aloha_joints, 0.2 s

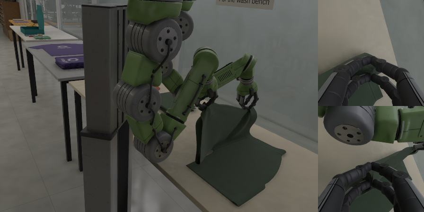R joints -50 -17 28 137 144 148 152, 225 126 1077, 3 63 -78, 81 43 38, 0, tips 18 -4 146, 18 5 147, -18 8 145, -18 -8 145. L joints 23 -22 53 92 118 128 -48, 434 426 977, 19 38 -90, 85 39 35, 0, tips 18 4 147, 18 -5 147, -18 -8 145, -18 7 144. Torso joints 767. Base. Camera 241 -909 1459, -17 91 -38, 98 21 6
[0.409, -0.378, 0.919, 1.597, 2.065, 2.226, -0.837, 0.00, 0.018, 0.004, 0.147, 0.018, -0.005, 0.147, -0.018, -0.008, 0.145, -0.018, 0.007, 0.144, -0.878, -0.288, 0.483, 2.385, 2.510, 2.588, 2.647, 0.00, 0.018, -0.004, 0.146, 0.018, 0.005, 0.147, -0.018, 0.008, 0.145, -0.018, -0.008, 0.145, 0.767, 0.000, 0.000, 0.000]

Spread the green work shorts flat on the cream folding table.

[0.407, -0.379, 0.919, 1.599, 2.064, 2.225, -0.835, 0.00, 0.018, -0.030, 0.122, 0.018, 0.042, 0.107, -0.018, 0.035, 0.112, -0.018, -0.034, 0.113, -0.885, -0.292, 0.485, 2.395, 2.503, 2.585, 2.653, 0.00, 0.018, 0.030, 0.122, 0.018, -0.041, 0.107, -0.018, -0.035, 0.112, -0.018, 0.034, 0.112, 0.767, 0.000, 0.000, 0.000]
